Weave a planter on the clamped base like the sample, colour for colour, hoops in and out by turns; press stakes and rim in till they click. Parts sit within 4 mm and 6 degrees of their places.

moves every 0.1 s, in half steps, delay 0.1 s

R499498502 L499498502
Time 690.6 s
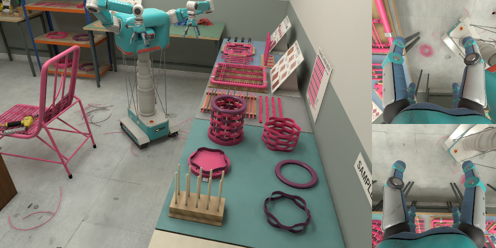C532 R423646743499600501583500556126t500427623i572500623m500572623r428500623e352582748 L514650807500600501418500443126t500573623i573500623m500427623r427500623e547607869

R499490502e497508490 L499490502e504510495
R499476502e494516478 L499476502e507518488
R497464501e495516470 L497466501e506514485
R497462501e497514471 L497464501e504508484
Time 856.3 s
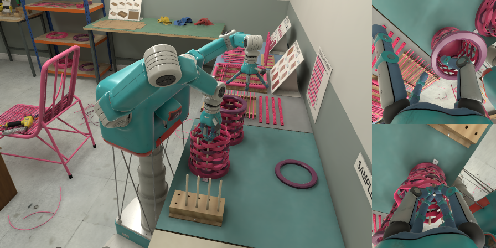C532 R526661484498600499417499556001t500493622i508500622m500508623r493500623e484567441 L577644570500600500479500402039t500526623i595500610m500474623r405500609e561607638

R499504502i471498476m501471477r529498476
R498508499i471498476m501471477r529498476
R498512499i471498476m501471477r529498476
R497514501i471498476m501471477r529498476
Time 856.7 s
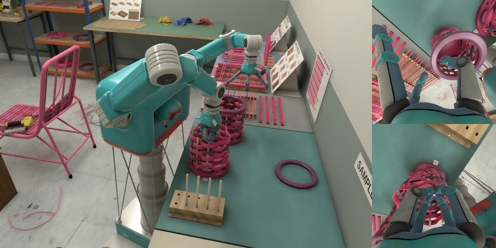C532 R526663484499600498417500556001t500493622i508500622m500508623r493500623e485568442 L577644570500600500479500402039t500526623i595500610m500474623r405500609e561607638

R497508501i471498476m501471477r529498476
Ri471498476m501471477r529498476
Ri471498476m502471477r529498476
Ri471498476m502471477r529498476
R499498502t500515491i477498483m501477484r523498483
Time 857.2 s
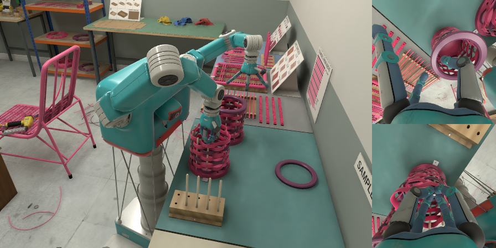C532 R526664484499600498417500556002t500492623i508500623m500508623r493500623e486568442 L577644570500600500479500402039t500526623i595500610m500474623r405500609e561607638

Rt500505497i491499495m501492495r509499495
Rt500499500i501500500m500501500r499500500
Rt500498500i502500500m500502500r498500500
Rt500497500i503500500m500503500r497500500
Rt500497499i503500499m500503499r497500499
hold
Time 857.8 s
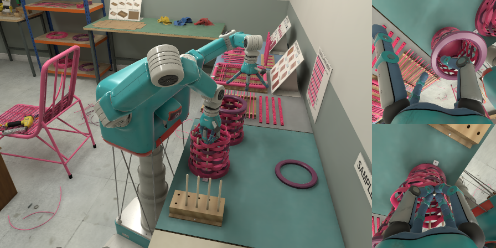C532 R526664484499600498417500556008t500490623i511500623m500511623r490500623e486568442 L577644570500600500479500402039t500526623i595500610m500474623r405500609e561607638

Rt500498500i501500500m500502500r497500500
Rt500503501i497500501m500497501r504500501
R496492499503500499500r504500501
R496486499505500498500t500504500i496500500m500496500r505500500
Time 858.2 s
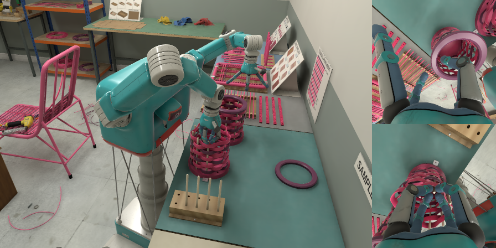C532 R526664484499600498417500556009t500489623i512500623m500512623r489500624e485568442 L577644570500600500479500402039t500526623i595500610m500474623r405500609e561607638

R496486499505500498500t500505500i495500500m500494500r506500500
R498494499t500505500i495500500m500494500r506500500
R500502500t500505500i495500500m500494500r505500499
R500506500t500503498i496500498m500495497r506500497
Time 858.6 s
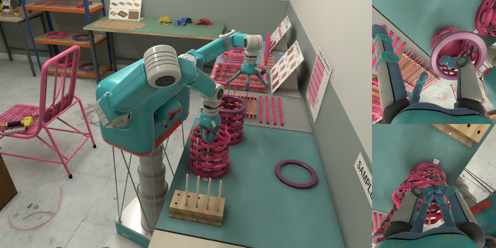C532 R525663484500600501417500556002t500492624i508500624m500508625r493500625e484568440 L576644570500600500479500402039t500526623i595500610m500474623r405500609e561607638

R498510499t500505497i492500496m500492495r509500495
R497516501t500507496i490500494m500490494r512500494
R497518501t500506497r511500494
R496520499i491500495
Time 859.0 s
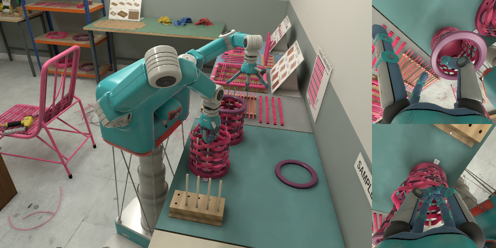C532 R526664484501600501417500556000t500495623i506500623m500506623r495500624e485568441 L576644570500600500479500402039t500526623i595500610m500474623r405500609e561607638

R497520497t500506497
hold
hold
R495506496t500505497i492500496m500492496r508500495
R494492493t500502499i497500499m500497499r503500499
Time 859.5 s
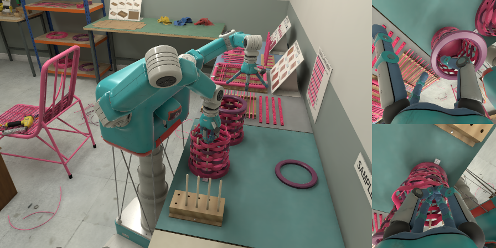C532 R526664484501600501417500556000t500494623i507500623m500506623r495500624e485568440 L576644570500600500479500402039t500526623i595500610m500474623r405500609e561607638

R487472478t500499500i501500500m500501500r499500500
R477452454t500497500i503500500m500502500r499500500
R464454428t500494500i506500500m500506500r494500499
R456468411t500492500i508500500m500508500r491500499
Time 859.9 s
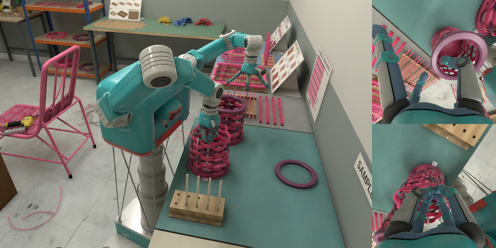C532 R522657477500600501417500556002t500492623i509500623m500508624r492500625e475566432 L577644570500600500479500402039t500526623i595500610m500474623r405500609e561607638

R455480402t500493500r493500499e419500433
R454488400m500505500
R451494401498500499500i502500500
R453500402
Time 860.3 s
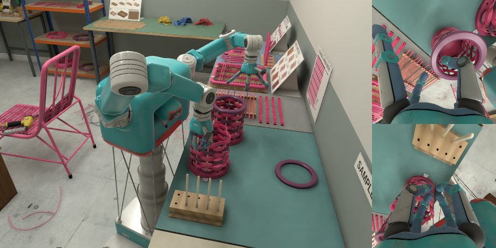C532 R512654456500600501417499556017t500485623i515500623m500515624r485500624e457568417 L577644570500600500479500402039t500526623i595500610m500474623r405500609e561607638

R459508408
R463514421
R474518447e460536465
R486518471e483526478
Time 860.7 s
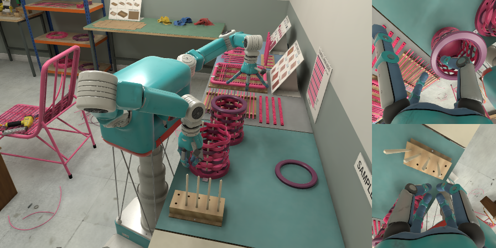C532 R503657436500600501417500556018t500484623i516500623m500515624r485500624e443576407 L576644570500600500479500402039t500526623i595500610m500474623r405500609e561607638

R494510487e497512492
hold
hold
hold
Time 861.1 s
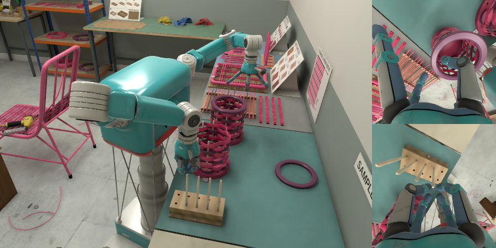C532 R502659435500600500417500556018t500484623i516500623m500515624r485500624e442577406 L576644570500600500479500402039t500526623i595500610m500474623r405500609e561607638

R501508503
R503518503
R502526501499500502500
R500528500t500504500i495500500m500495500r505500500
